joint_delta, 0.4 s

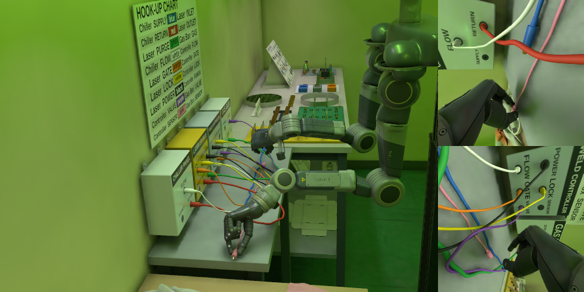R joints -5 16 -25 91 -48 -84 12, 514 -201 72, 4 -71 -71, 100 0 6, 8, tips 15 30 124, 15 64 126, 6 43 74, -10 40 66, -21 39 60. L joints -8 8 23 88 -35 -45 -18, 514 414 18, 4 71 -70, -100 0 -6, 2, tips 14 -34 124, 16 -57 126, 6 -44 63, -10 -42 56, -22 -41 51. Torso joints 648. Base. Camera 266 1499 730, 23 -91 -34, -97 -21 -8

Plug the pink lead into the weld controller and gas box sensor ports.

Rt500500500i501500500m500500500r500500499l500500500 L515506507494517513475498t502487496i502513495m500499499r500498499l500499499 B500500500
